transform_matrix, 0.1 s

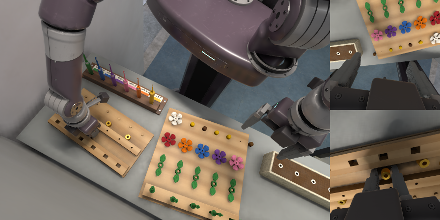R 489 -80 27, -1 0 -100, 18 -98 0, 28. L 208 313 246, 0 1 -100, 0 -100 -1, 94. Base. Camera 499 199 663, -36 -23 -91, -70 71 10
right matrix: 0.984 0.176 -0.012 0.489 0.176 -0.984 -0.003 -0.080 -0.012 0.001 -1.000 0.027; gripper: 0.028
left matrix: 1.000 0.001 -0.003 0.208 0.001 -1.000 0.005 0.313 -0.003 -0.005 -1.000 0.246; gripper: 0.094
base: 0.000 0.000 0.000

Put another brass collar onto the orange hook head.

right matrix: 0.985 0.172 -0.011 0.490 0.172 -0.985 -0.003 -0.080 -0.012 0.001 -1.000 0.028
left matrix: 1.000 0.001 -0.002 0.208 0.001 -1.000 0.006 0.313 -0.002 -0.006 -1.000 0.246
